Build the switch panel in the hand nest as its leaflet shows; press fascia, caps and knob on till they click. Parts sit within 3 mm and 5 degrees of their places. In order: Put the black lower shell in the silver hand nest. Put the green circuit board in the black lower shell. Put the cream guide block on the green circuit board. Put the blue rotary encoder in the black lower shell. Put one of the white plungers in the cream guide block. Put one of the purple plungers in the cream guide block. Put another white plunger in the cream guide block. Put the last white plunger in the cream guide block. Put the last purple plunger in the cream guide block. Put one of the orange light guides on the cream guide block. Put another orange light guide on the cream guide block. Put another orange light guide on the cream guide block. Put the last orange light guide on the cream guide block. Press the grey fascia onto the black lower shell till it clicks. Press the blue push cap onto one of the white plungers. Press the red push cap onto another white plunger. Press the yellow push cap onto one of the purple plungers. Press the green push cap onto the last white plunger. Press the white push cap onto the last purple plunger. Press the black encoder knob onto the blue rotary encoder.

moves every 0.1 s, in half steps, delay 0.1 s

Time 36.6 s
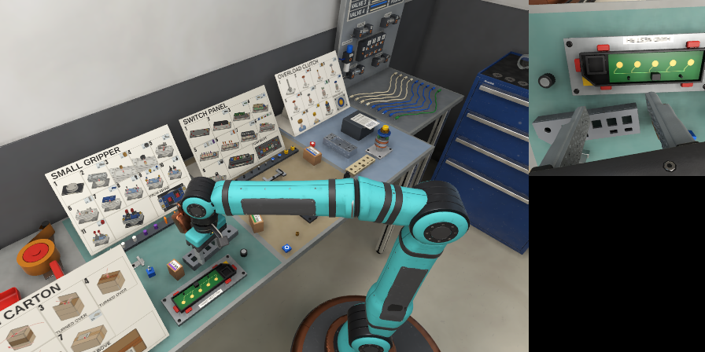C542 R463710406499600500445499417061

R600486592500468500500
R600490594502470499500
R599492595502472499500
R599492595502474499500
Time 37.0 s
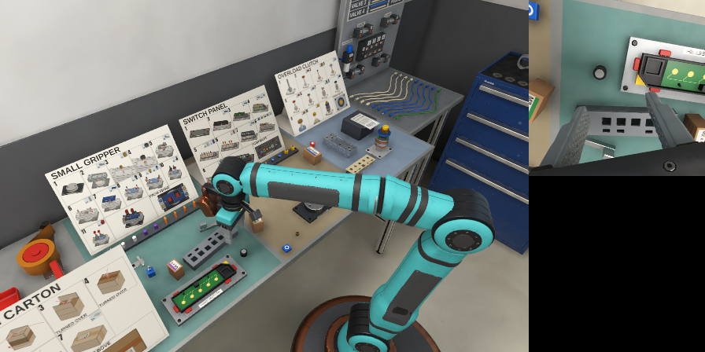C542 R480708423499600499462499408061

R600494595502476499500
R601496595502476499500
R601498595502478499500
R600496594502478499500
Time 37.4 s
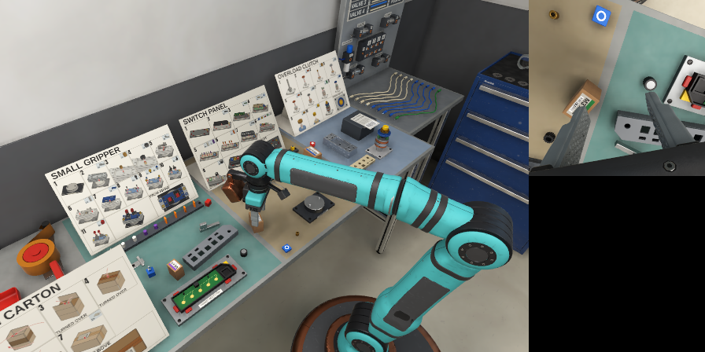C542 R498708439499600499476498403061

R600498595502478500500
R598500595502478498500
R598500596502480498500
R599498597504480497500
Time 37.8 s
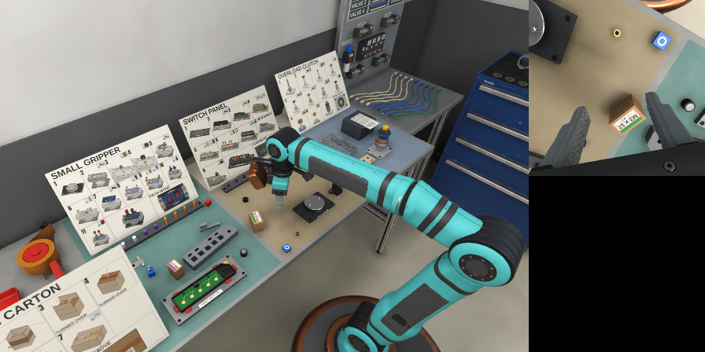C542 R517708458499600498490498400061

R599498596504480498500
R600498594502480498500
R601500595502480498500
R600500596502480498500
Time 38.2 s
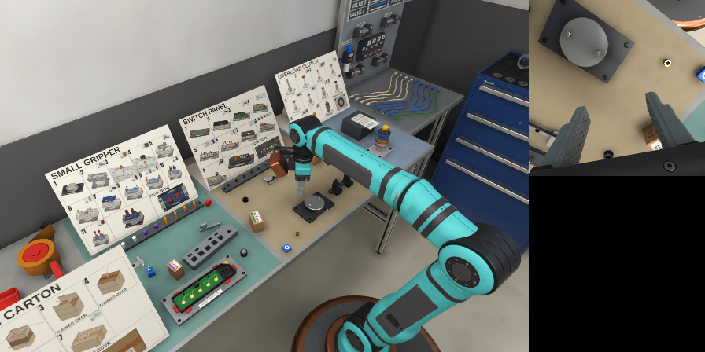C542 R532707473499600499501499400061

R601500595502478498500
R600500595502478498500
R601502596502478498500
R600500596502478498500
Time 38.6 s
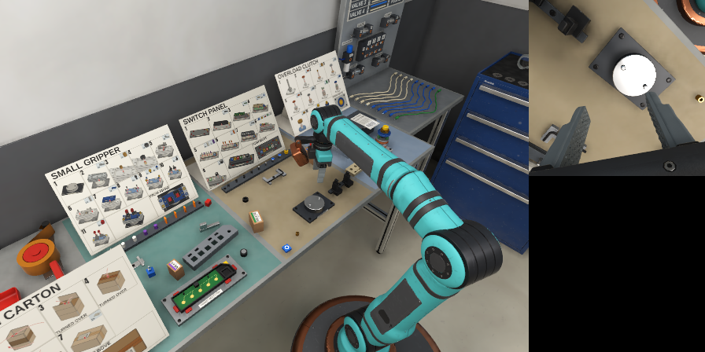C542 R550707490499600499515499401061

R599504596500476498500
R600502596500476498500
R601504597500474498500
R601504595502474499500
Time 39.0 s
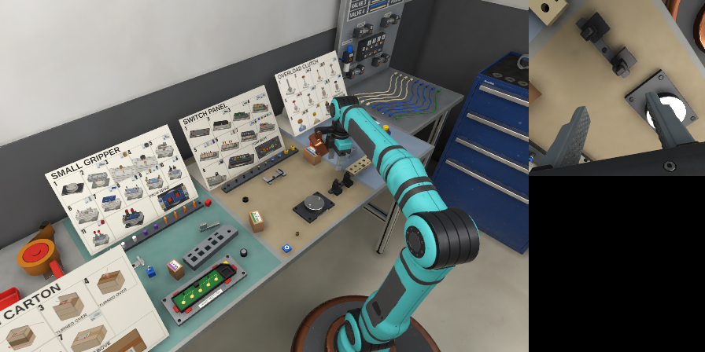C542 R569708509499600499532499405061

R598508595503472499500
R598510594501470498500
R598516594501466498500
R598522594501464498500
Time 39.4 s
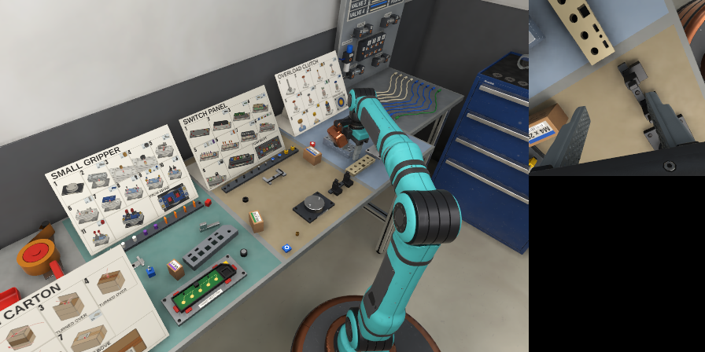C542 R584710523499600499547499412061

R590536586502464496500
R578548575502466497500
R554560552501474498500
R533560530501482498500
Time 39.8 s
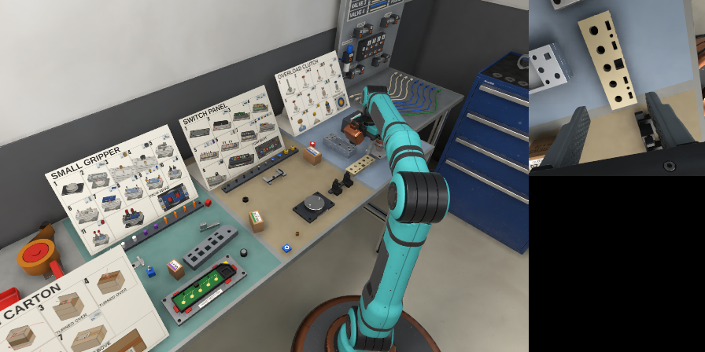C542 R599719538499600499565500424061

R514546512501490498500
R505526504
R500508500
hold
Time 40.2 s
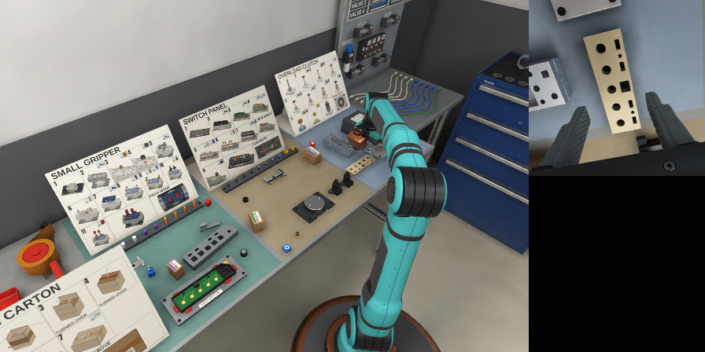C542 R600724539500600499567500426061

hold
R500498497
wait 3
R498496496
R497496494
hold
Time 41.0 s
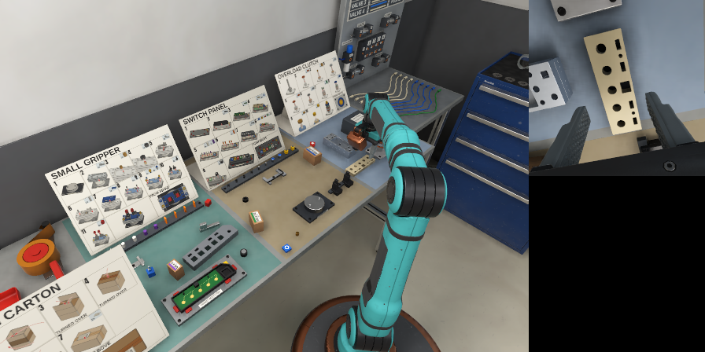C542 R600724539500600499567500426061

hold
hold
R500506497
R500518497
R500540497
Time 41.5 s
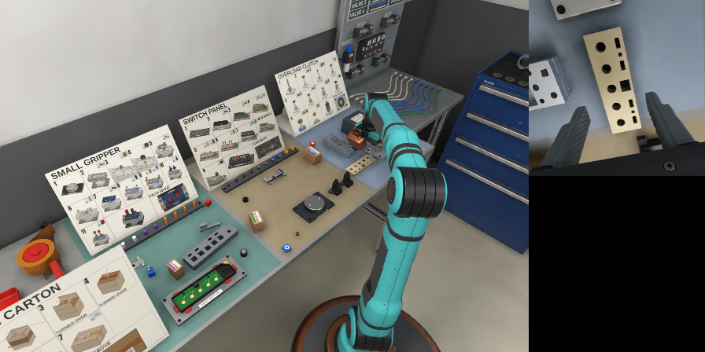C542 R600725539500600500567500426061

R499558499
R499564499
R499558499
R500540497
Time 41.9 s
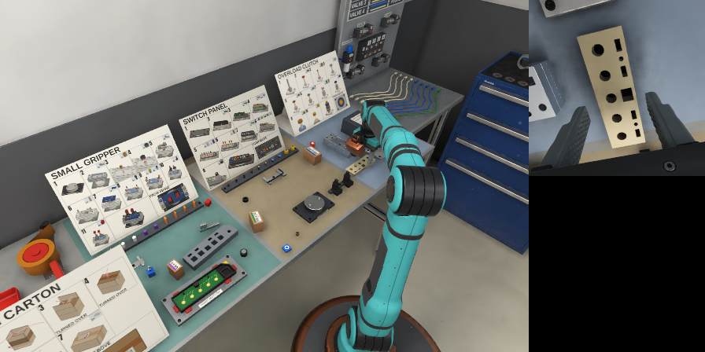C542 R600735539500600499567499426061

R500524497
R500510497
hold
R500500497
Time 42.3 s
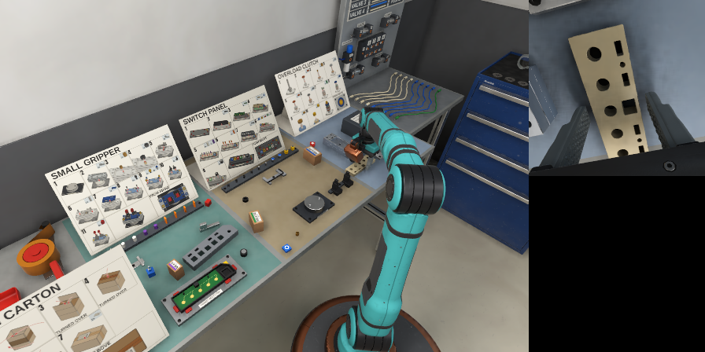C542 R600740539500600499567500426061

R500498497501498501460
R500498497501498501460
R501498499500500500460
R500498500500500500490
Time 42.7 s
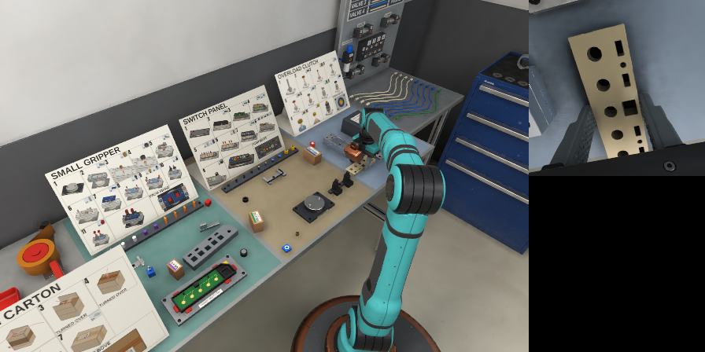C542 R600740539499600500568500427047

R499498499500500500490
R499498499500500500490
hold
hold
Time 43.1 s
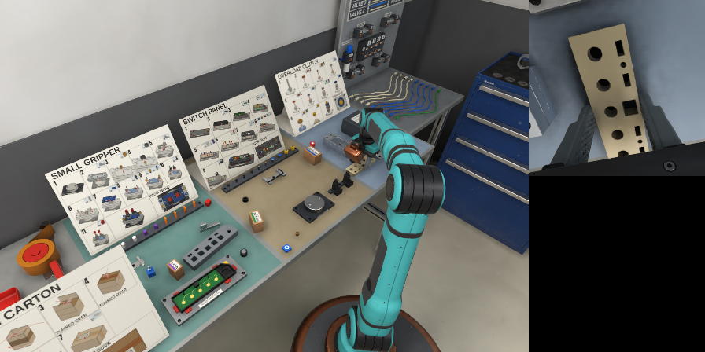C542 R600740539500600500568500426047

R500498497
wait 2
R500486497
R500474497
R500454497
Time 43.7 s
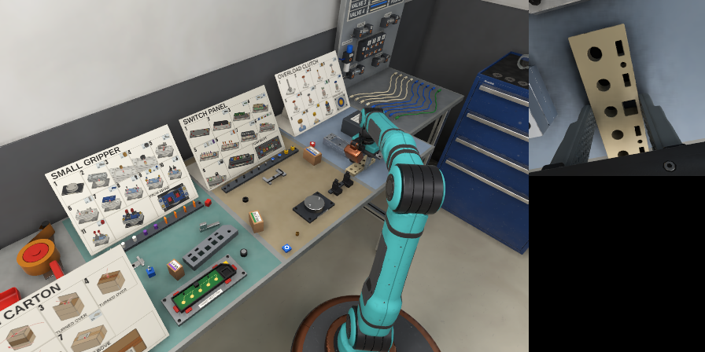C542 R600739539500600499568500426047

R500440497500502500500
R499432499499510501500
R494430495497520503500
R479420487499532504500
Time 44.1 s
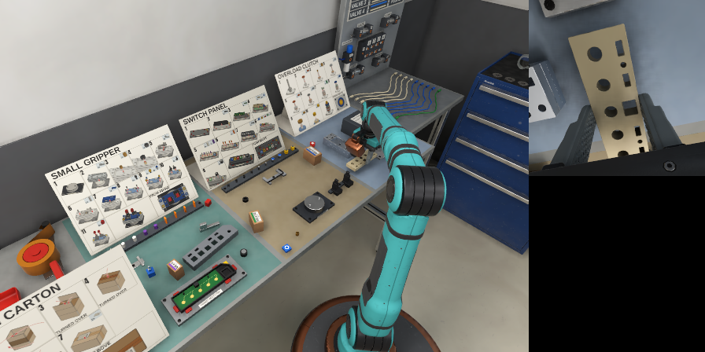C542 R600728539499600499564500423047

R462408471499542504500
R435408447500550500500
R415418424501552498500
R402440407501550498500
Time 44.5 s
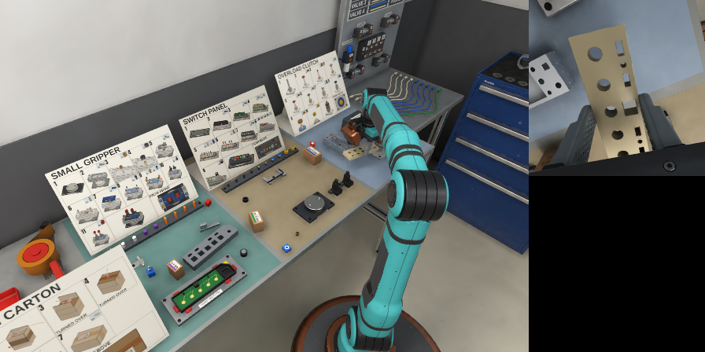C542 R592715533498600499543500410047

R398454398501546498500
R396466395501546498500
R393474394501546498500
R392478392500546498500
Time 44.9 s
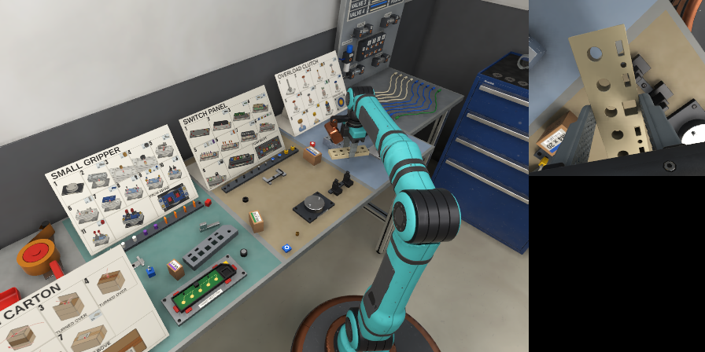C542 R574707516500600500515500401047

R394482389500546498500
R392482390498548496500
R393482391498550496500
R392484393498552498500
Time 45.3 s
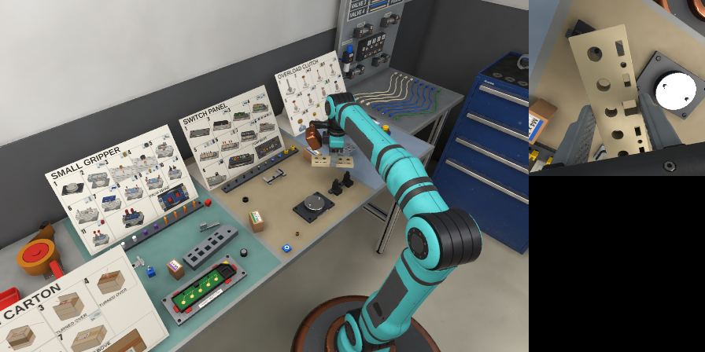C542 R553703495504600500482500402047

R392484392498556498500
R391484391498558499500
R390486391497560497500
R388490392497562499500
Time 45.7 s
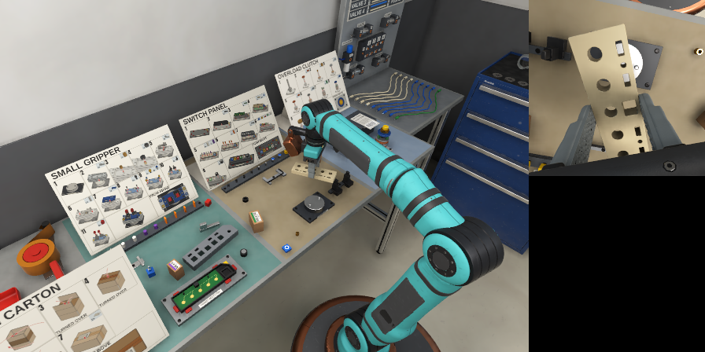C542 R536701478505600498453501412047

R389492392497562499500
R389494390497564500500
R391496391497564500500
R391502392497564503500
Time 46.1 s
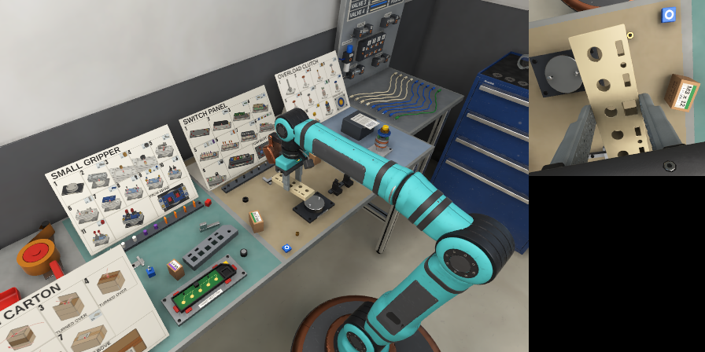C542 R516700459506600495423501436047

R391504389498564503500
R392510388500562504500
R394514388501562503500
R396518388501562503500
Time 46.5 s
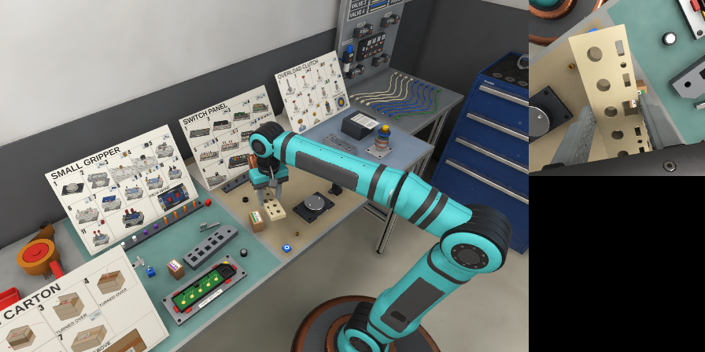C542 R497701440503600494404501471047

R395522388501560502500
R396526389502560502500
R399530388502560502500
R401536389504560500500
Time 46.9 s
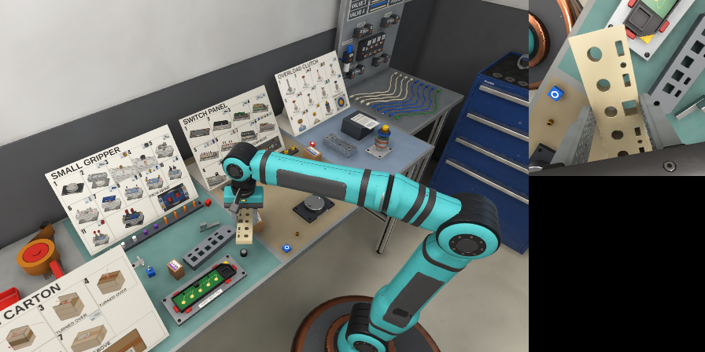C542 R479705420500600496400501508047

R401540389504560499500
R402550393504560499500
R408558397504562499500
R419570408502560499500
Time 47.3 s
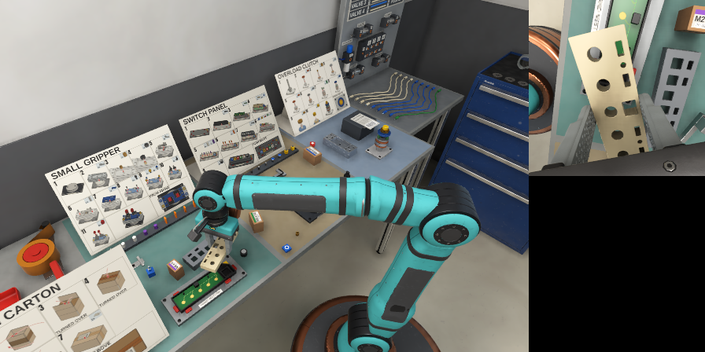C542 R462713401500600500410500544047

R433576423502556499500
R457576447500544500500
R476566471498532501500
R492546488499518501500
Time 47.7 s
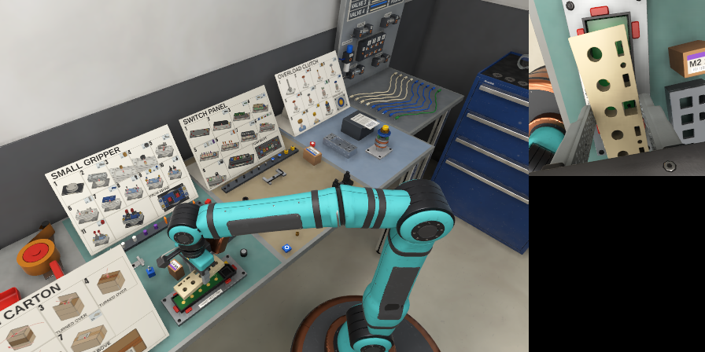C542 R450726389501600501429500570047

R499524499
R501510499
R503502500
hold
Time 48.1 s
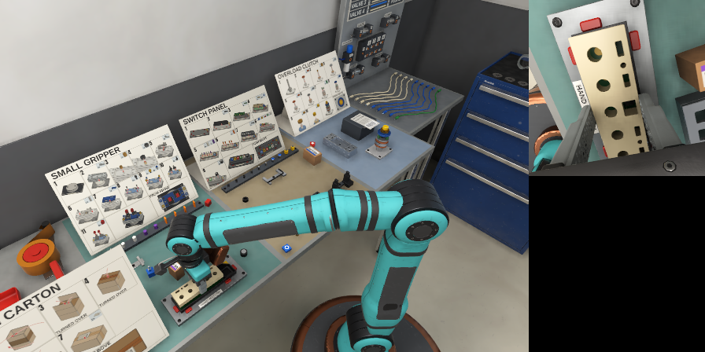C542 R450731388501600500433500574047

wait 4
R504498501
hold
hold
hold
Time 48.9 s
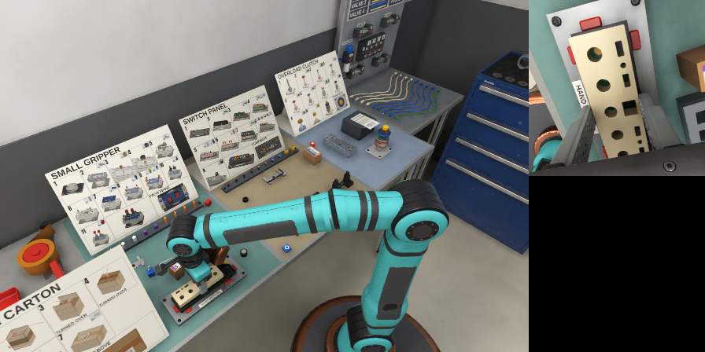C542 R450731388501600500433500574047

R501498501
R501500501
R501506501
R501510499
R501514499
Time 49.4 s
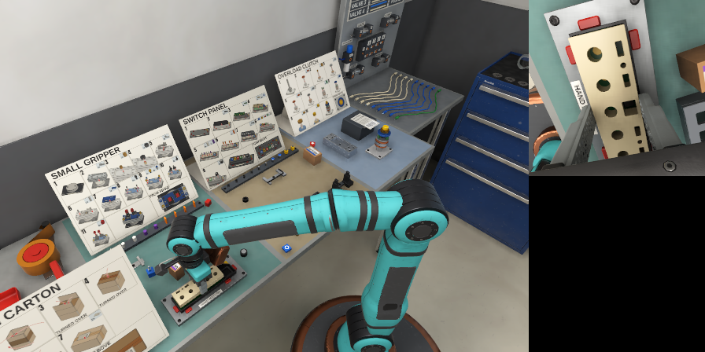C542 R450732388501600500433500574047

R503514500
R503510500
R503506500
hold
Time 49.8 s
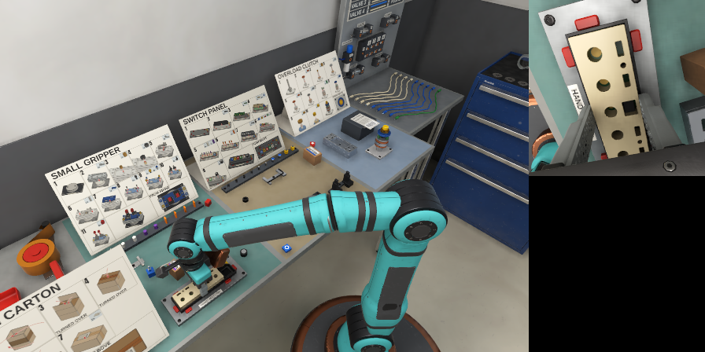C542 R450735388501600500433500574047

hold
hold
R503498500500498500510
R503498500500498500509
hold
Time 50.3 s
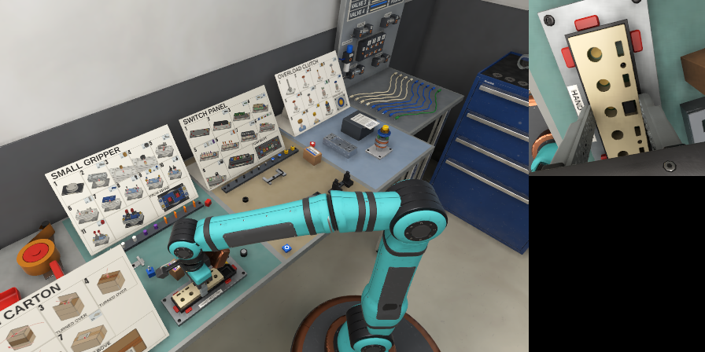C542 R450735388501600500432500573057

hold
R503492500
R503482500
R503464500
R503446500
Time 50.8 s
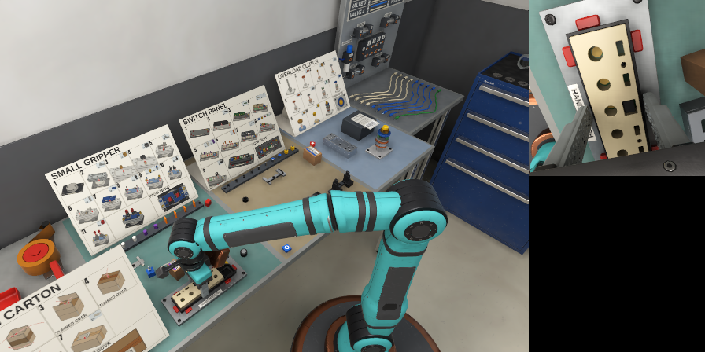C542 R450734388501600500432500573056

R501436501500502500500
R499438504499504501500
R491440516499508501480
R480436534499508501500
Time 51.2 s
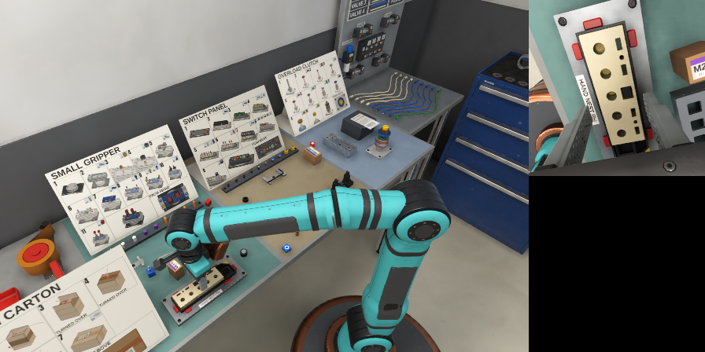C542 R449723389500600500433500574054

R465428552500510503500
R447426565500510503500
R427436569500512503500
R406456563501514498500
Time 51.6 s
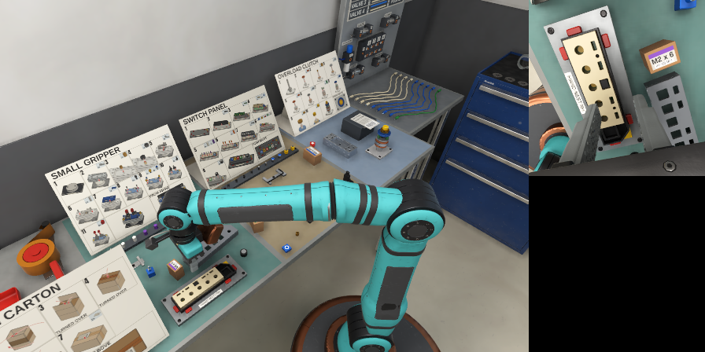C542 R442711398499600499438500578036

R392486545502514497500
R382514522502510497500
R387540503
R398560490
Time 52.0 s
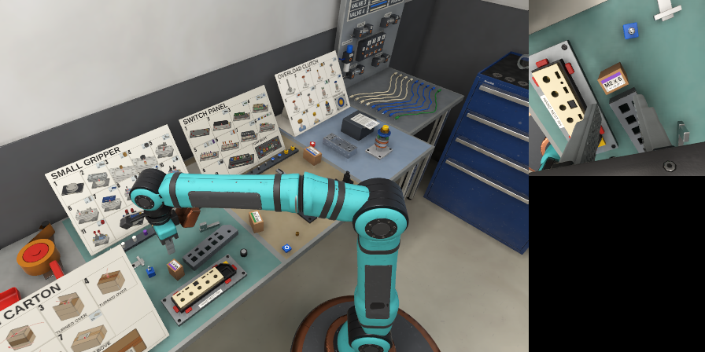C542 R423709405501600500444500583036

R422568486
R453568487501500503500
R478554493
R495534497
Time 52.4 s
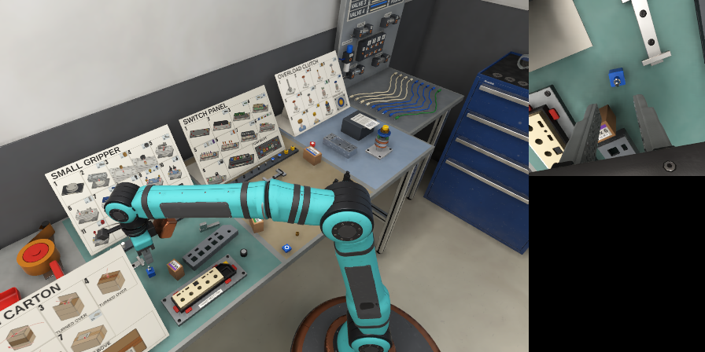C542 R409722403501600500444500583036

R500516500
hold
R503498499
hold
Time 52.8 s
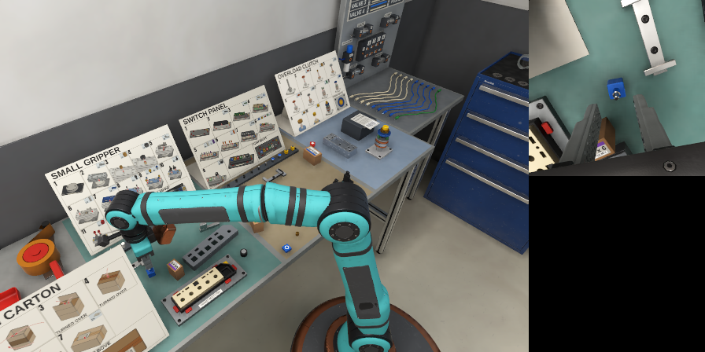C542 R409725403500600500444500583036

hold
hold
R503508499499502502500
R504520501499506502500
R504534501
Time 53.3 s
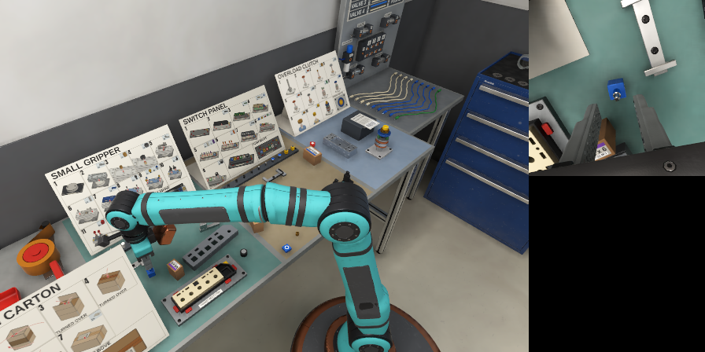C542 R409727403499600500445500583036

R504544501500504500500
R503550499500502500500
R503550499
R503536499
